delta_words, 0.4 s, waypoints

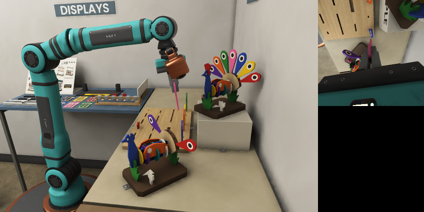R 53 239 832, 15 99 -5, 99 -15 2, 6. Camera 1351, -1 35 94, 100 4 0

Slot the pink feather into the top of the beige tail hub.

R left 62 up 18 near 94 tipnear 7 ccw 17 tipright 14 close 5
